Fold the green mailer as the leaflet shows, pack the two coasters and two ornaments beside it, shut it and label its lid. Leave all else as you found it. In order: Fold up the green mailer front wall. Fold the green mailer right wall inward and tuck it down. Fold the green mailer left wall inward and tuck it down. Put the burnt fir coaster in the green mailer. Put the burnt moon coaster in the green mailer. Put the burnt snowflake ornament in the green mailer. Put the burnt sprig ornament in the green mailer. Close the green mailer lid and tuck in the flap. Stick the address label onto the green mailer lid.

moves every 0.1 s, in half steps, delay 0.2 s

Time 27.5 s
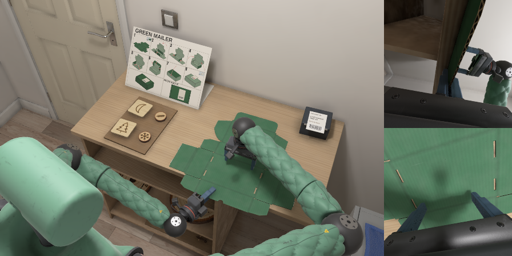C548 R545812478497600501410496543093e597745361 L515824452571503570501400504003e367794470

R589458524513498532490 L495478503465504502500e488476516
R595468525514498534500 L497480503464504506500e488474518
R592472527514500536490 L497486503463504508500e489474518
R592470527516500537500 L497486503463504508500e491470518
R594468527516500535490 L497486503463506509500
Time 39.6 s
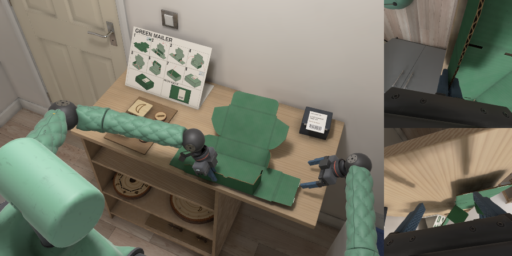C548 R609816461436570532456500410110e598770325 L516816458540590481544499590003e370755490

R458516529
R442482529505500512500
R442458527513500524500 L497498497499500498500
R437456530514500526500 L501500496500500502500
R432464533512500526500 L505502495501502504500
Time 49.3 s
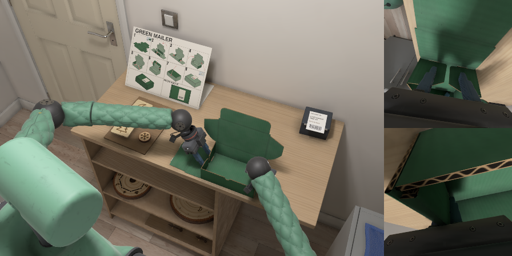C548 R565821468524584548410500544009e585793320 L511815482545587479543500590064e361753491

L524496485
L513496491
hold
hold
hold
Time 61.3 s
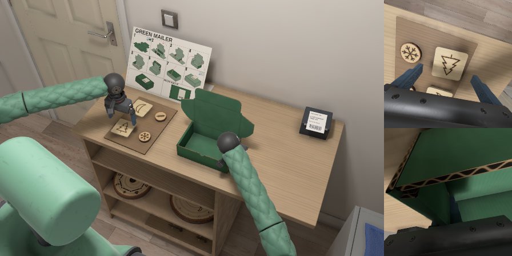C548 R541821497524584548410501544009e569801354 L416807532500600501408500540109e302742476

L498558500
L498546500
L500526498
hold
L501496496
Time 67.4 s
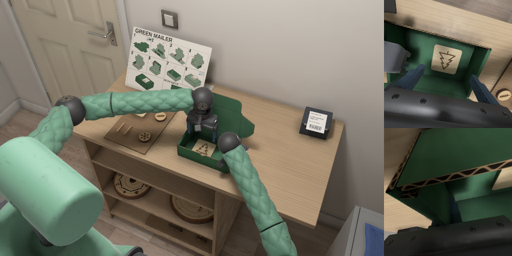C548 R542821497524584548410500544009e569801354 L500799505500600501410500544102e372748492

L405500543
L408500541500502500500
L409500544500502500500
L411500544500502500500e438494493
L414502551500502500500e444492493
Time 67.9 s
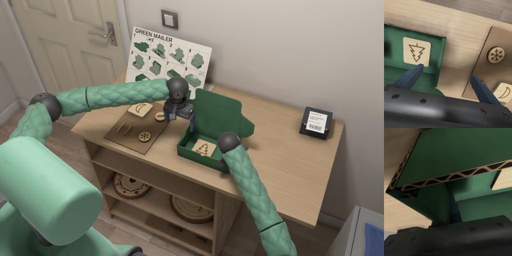C548 R542821497524584548410501544009e569801354 L475797517500600501411500546107e349747491

L416504558500502502503e450492492
L425508564500502502500e463496493
L432510568500504500500e473500493
L439514574e484500496
L442516578
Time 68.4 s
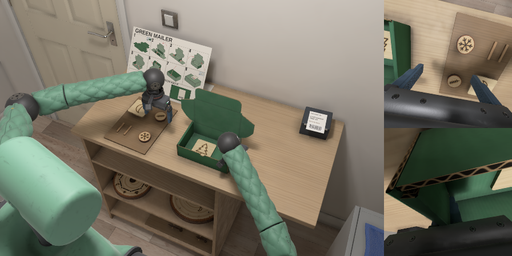C548 R542821497524584548410501544009e569801354 L453800533500600501412500548110e332744489

L446516577502502500500
L446514579
L446516579500502500500
L451516575500502500500
L471508544e519500505
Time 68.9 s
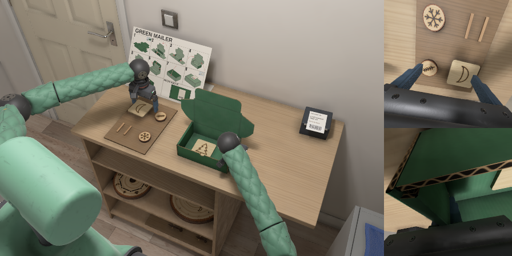C548 R541821497524584548410501544009e569801354 L437805555500600500413500550110e328744488

hold
L501494496
hold
hold
hold
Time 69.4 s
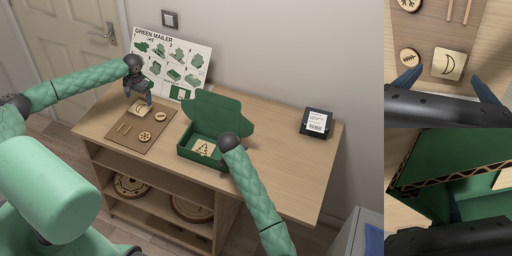C548 R541821497524584548410501544009e569801354 L431807563500600500414500550110e328743488

L505496497
hold
L505496497
L503496497
hold
hold
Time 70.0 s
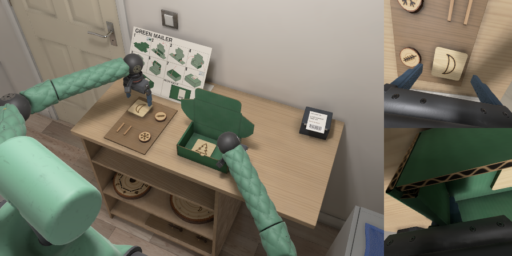C548 R541821497524584548410501544009e569801354 L432807563500600500414500550110e329743488

L499528498
L496556499
L498562500
L500546500
L499526496
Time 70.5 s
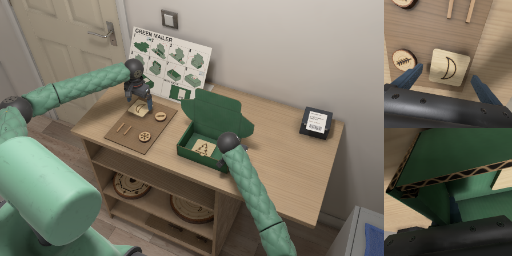C548 R541821497524584548410501544009e569801354 L431817564500600500414500550110e330748487

L499506496
hold
L500494498502500500460
L500496498502500500460
L500496498500500500460
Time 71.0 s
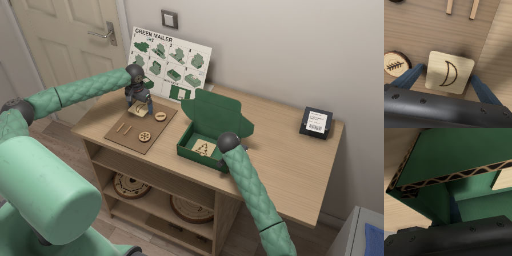C548 R541821497524584548410501544009e569801354 L431821564500600501414500550104e330749487

L500496498500500500490
L500496498500500500490
L501496496500500500490
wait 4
L503454495e516482510
L507414487
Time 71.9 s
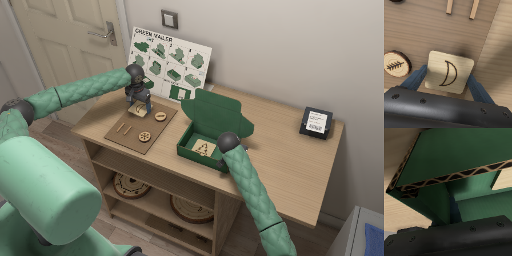C548 R541821497524584548410501544009e569801354 L431821564500600501414500550089e330749487

L524412462500498500500
L541438434
L555460417500498500500
L559474409500496500500e525506506
L564482404e533506508
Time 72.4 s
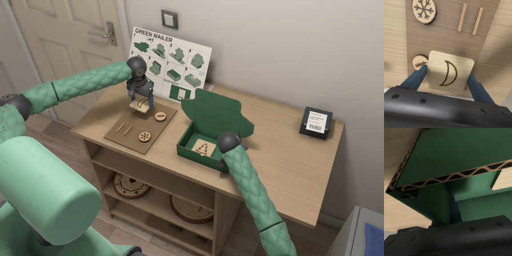C548 R541821497525584548410501544009e569801354 L439803552500600501413500549089e329743488

L565482409498496500500e541508510
L571482412498496500500
L575484421
L586486426500498500500
L590490433500496500500e585512513
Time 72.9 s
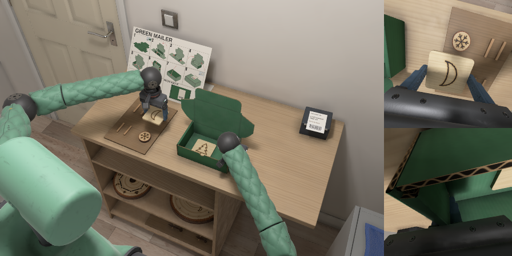C548 R541821497524584548410501544009e569801354 L458799528500600501411500546089e337745490

L595492441e594508512
L600490446
L601492448
L599494450500498500500
L594496451e601510498
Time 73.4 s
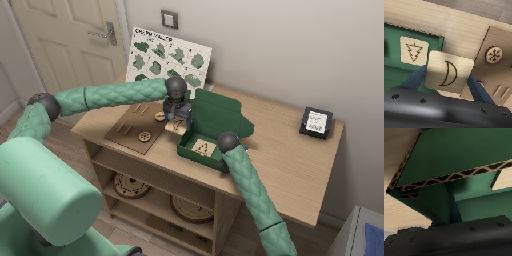C548 R542821497524584548410501544009e569801354 L485797512500600501411500545089e360747492

L590504452500498498500e596510494
L564536466e572520491
L538570478e549538485
L512584493
L499584498
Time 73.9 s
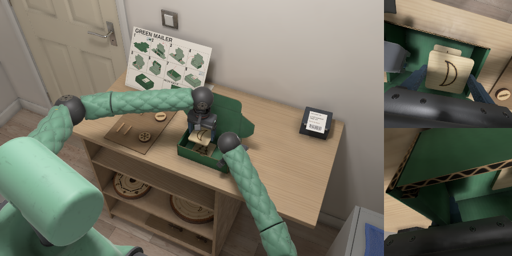C548 R542821497524584548410500544009e569801354 L505806503500600501410500543089e379752491

L496566499
L499544498
L498518500
L496502499500500500513
hold
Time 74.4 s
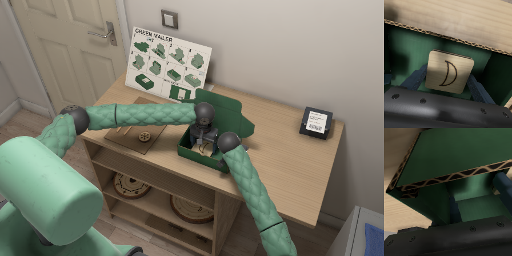C548 R542821497524584548410501544009e569801354 L506822502500600501410500543089e380760488

hold
hold
hold
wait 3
L496496501
L494496501
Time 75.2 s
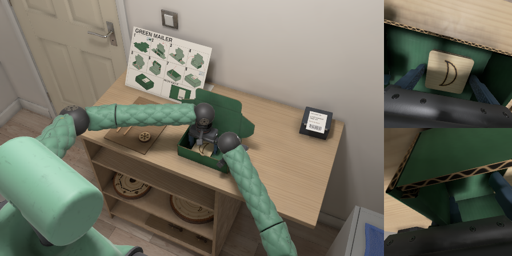C548 R542821497524584548410501544009e569801354 L506822502500600501410500543102e379760488

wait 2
L498498500
L498494500
L499462498
L499420498e514466512
L496394499e508450516
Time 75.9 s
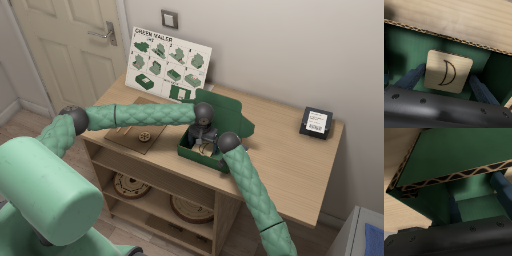C548 R542821497524584548410501544009e569801354 L505821502500600500410500543102e379759488

L488396499500500500496
L457428508
L422460516500500500492
L400484523
L394496522500500500496e414496500
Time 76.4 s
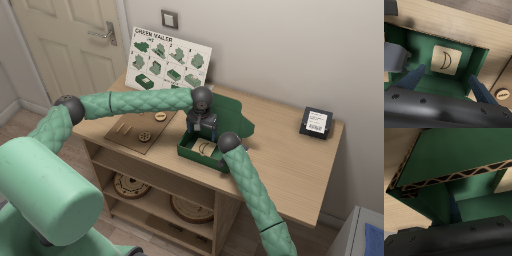C548 R542821497524584548410500544009e569801354 L499798504500600501410500543094e370749492

L396500520e415496496
L398498521500500502496e416496492
L400502521e418498488
L400504523e419496486
L401512525
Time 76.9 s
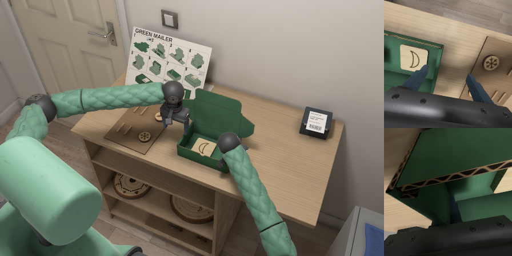C548 R542821497524584548410501544009e569801354 L471797510500600501410500543086e343747490

L403518528
L408532531
L420540534500500500497
L447532524
L480510507
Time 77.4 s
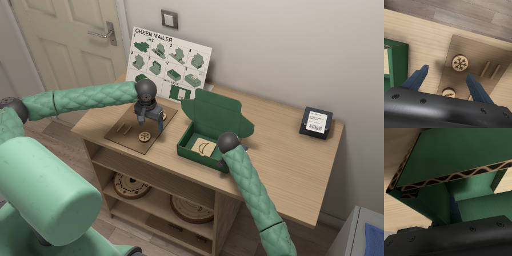C548 R542821497524584548410501544009e569801354 L445804518500600501410500543086e321747484

hold
hold
hold
hold
L500496498
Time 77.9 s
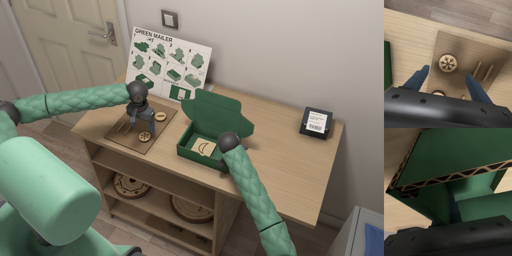C548 R541821497524584548410501544009e569801354 L440807520500600501410500543083e319747483

hold
L505496497
hold
hold
hold
L499530496e512512501
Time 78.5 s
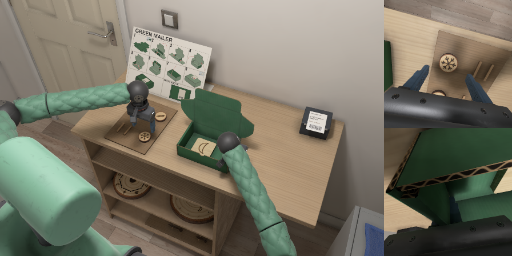C548 R541821497524584548410501544009e569801354 L440807520500600501410500543083e319747483

L498564493e511526497
L499570496e514534495
L500554498e517526498
L501530496
hold
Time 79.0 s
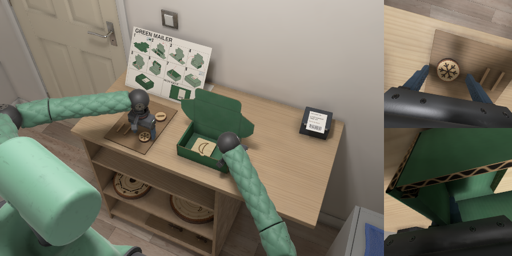C548 R541821497524584548410501544009e569801354 L440821520500600501410500543083e320752482

hold
L500494498500500500460
L500496498500500500460
L500496498500500500460
L500496498500500500460
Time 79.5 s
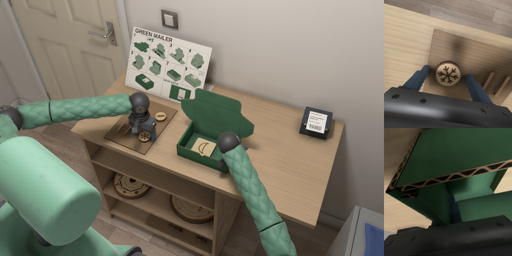C548 R541821497524584548410501544009e569801354 L440822520500600501410500543073e320752482

L500496498500500500460
L502496499500500500490
L501496496500500500490
L501496496502500500490
hold
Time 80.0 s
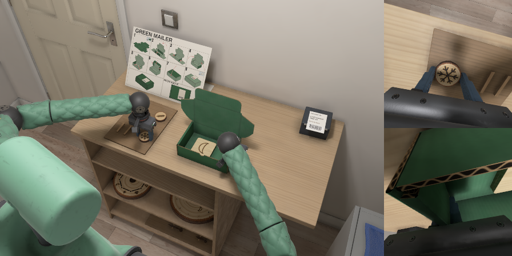C548 R541821497524584548410501544009e569801354 L440822520500600500410500543055e320753482

hold
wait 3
L500456498
L505416495
L524406487
L545418476e544480523
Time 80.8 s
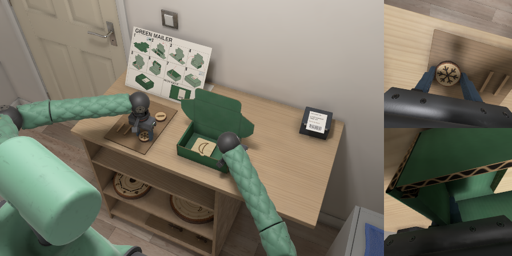C548 R541821497524584548410501544009e569801354 L440816520500600501410499543055e319749483

L569438469e568488527
L589458464e586500527
L599476464e597510524
L602484471e602512521
L599488473e603510517
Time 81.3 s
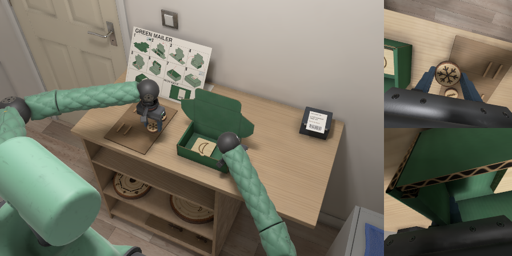C548 R542821497524584548410501544009e569801354 L457799513500600501410499543055e336747489

L601492473e606510513
L603492476e607508509
L603492476e608506506
L603494476
L596504476
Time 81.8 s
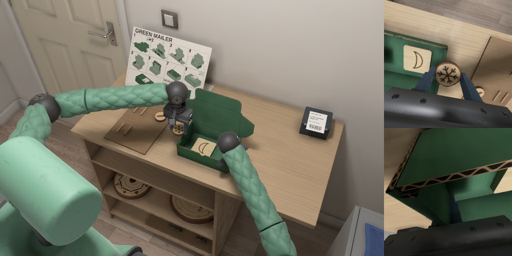C548 R542821497524584548410501544009e569801354 L485797507500600501410499543055e363748492

L573532481
L544560488
L517576496
L502578499e516540485
L496564499e509532488
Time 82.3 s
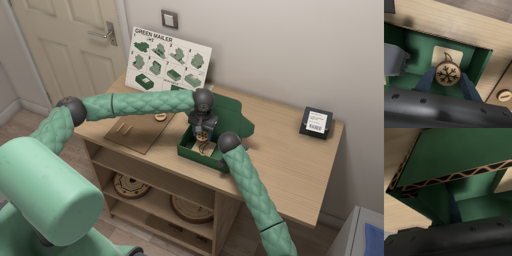C548 R542821497524584548410500544009e569801354 L505807502499600501410499543055e380754490

L496538499e510520492
L497516497e510512494
L499504498500500500520e509506496
hold
hold
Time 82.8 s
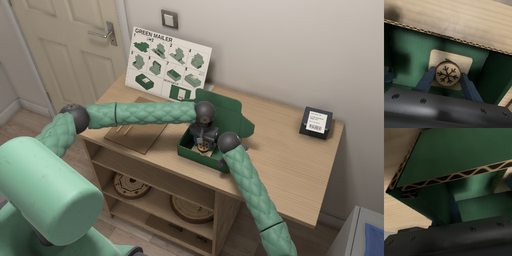C548 R542821497524584548410501544009e569801354 L506820502500600501410499543055e380758489

hold
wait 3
L496496499
L494498501
L494498501
hold
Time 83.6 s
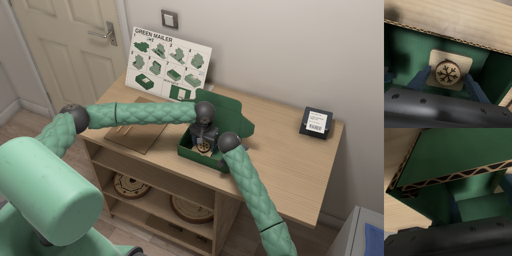C548 R542821497524584548410501544009e569801354 L505819502499600501410499543075e380758489

hold
L499450498
L496404499
L485392504e496452516
L466408512500500500503
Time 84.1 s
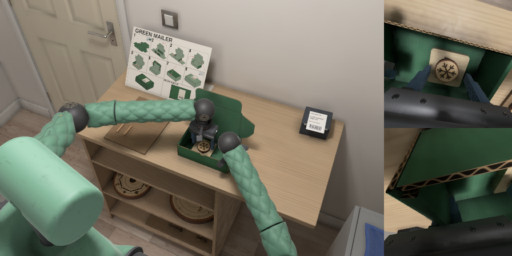C548 R542821497524584548410501544009e569801354 L505810503500600501410499543075e379754490

L438442528
L412480540498500500503
L400498546
L397500549e416494498
L402500548e423492496
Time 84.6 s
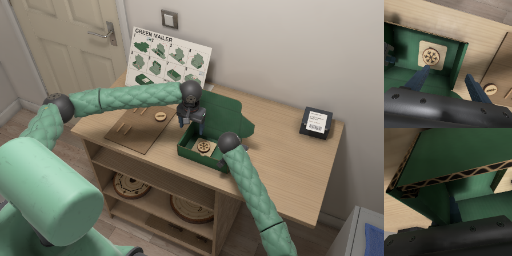C548 R542821497524584548410501544009e569801354 L487797511500600501410500543081e362748492

L403502553500500500503e428496493
L416508560e444498493
L427512571
L447518584
L465524592
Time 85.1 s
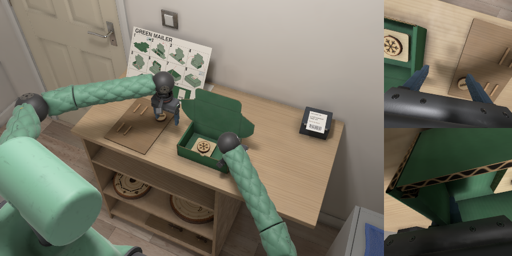C548 R542821497524584548410501544009e569801354 L463800528500600500410500544084e341746490

L478528598
L486528591
L493518556e537500507
L499504514e524500504
R501496496502500499500 L500494498
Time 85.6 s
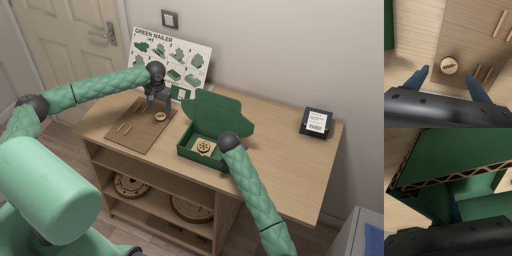C548 R542821497524584548410501544009e569801354 L456807551500600500410500544084e344746491

hold
L500496498
hold
L503498497
L505498497
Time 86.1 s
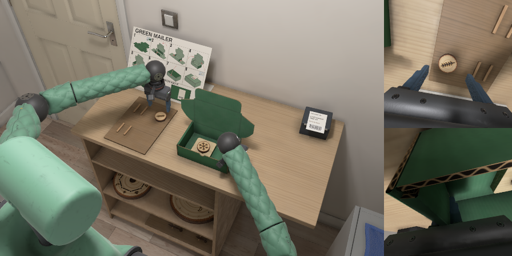C548 R542821497524584548410501544009e569801354 L456807551500600500410500544084e344746491

L505496497
hold
hold
hold
L499530498
L497564497
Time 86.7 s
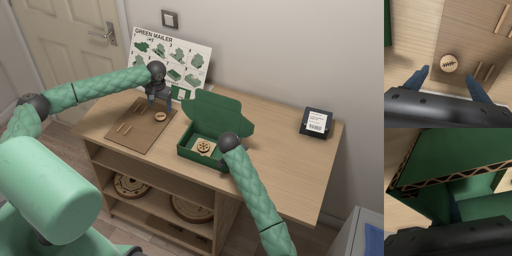C548 R542821497524584548410501544009e569801353 L457807551500600500410500544084e344746491

L497572495
L499554496
L501528496
L499506498
L499496498
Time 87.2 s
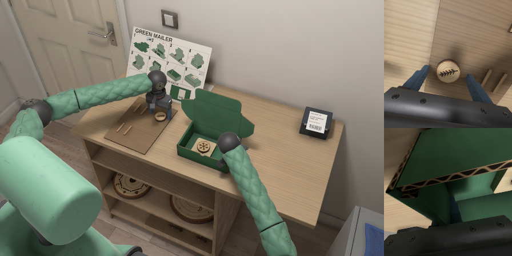C548 R542821497524584548410501544009e569801353 L456822551500600500410500544084e346753489

L499496498502500500460
L500496498500500500460
L500496498500500500460
L500496498500500500460
L500496498500500500490
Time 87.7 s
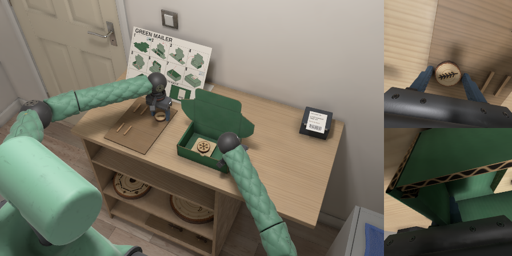C548 R542821497524584548410501544009e569801353 L456822551500600500410500544056e345753489

L501496496500500500490
L501496496500500500490e519496505
Le519496505
hold
hold
hold
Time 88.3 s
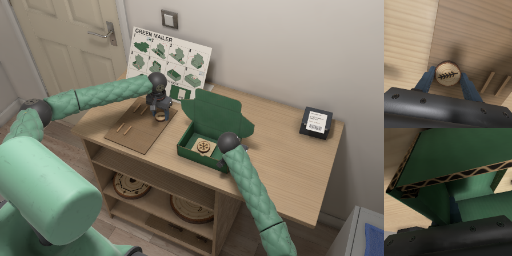C548 R542821497524584548410501544009e569801354 L456822551500600500410500544056e345752489

hold
L499496498
hold
L499496498
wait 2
L499454496
L500414490
L504406466
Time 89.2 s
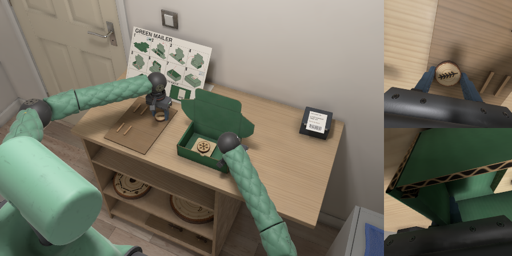C548 R542821497524584548410501544009e569801354 L456821551500600500410500544056e344751490

L509424438
L514444415
L524464403e504498501
L540478405e524502504
L557482411e546508507
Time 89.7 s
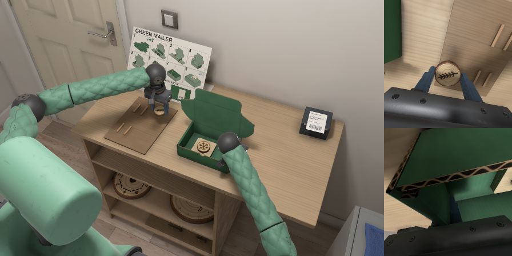C548 R542821497524584549410501544009e569801353 L459801536500600501410500544056e340746490

L574486423e568512508
L590488435e588514509
R500498498 L594490445e595508509
L597492447
L599492450
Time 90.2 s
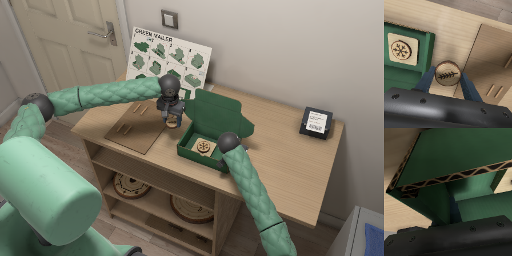C548 R542821497524584548410501544009e569801354 L477798516500600500410500544056e355747492

L594498451
L580516458
L564540466
L536566478e546532487
L510576492
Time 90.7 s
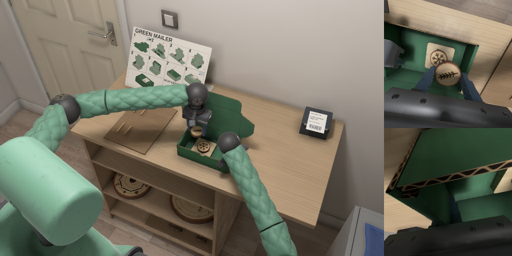C548 R542821497524584548410500544009e569801354 L502800504500600500410499543056e378751491

L498562500
L496544499
L496516499
L496502499500500500520
hold
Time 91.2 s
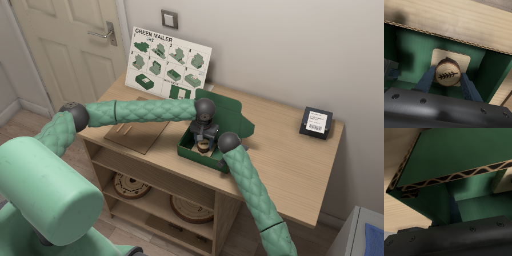C548 R542821497524584548410501544009e569801354 L506816502500600500410500544056e380757489

hold
hold
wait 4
L496498499
hold
hold
